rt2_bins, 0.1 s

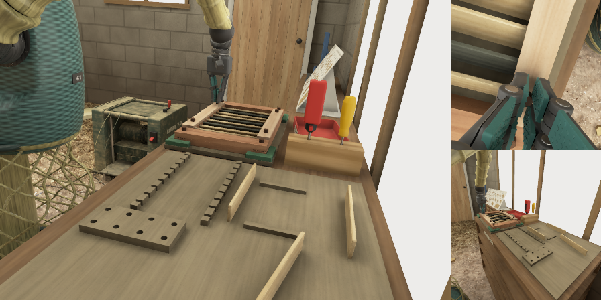R 615 216 85, 0 1 -100, -97 23 0, 8. Base. Camera 693 -976 344, -3 93 -36, 100 6 7

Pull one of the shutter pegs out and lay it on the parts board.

0 128 128 128 128 128 84 254 128 128 128
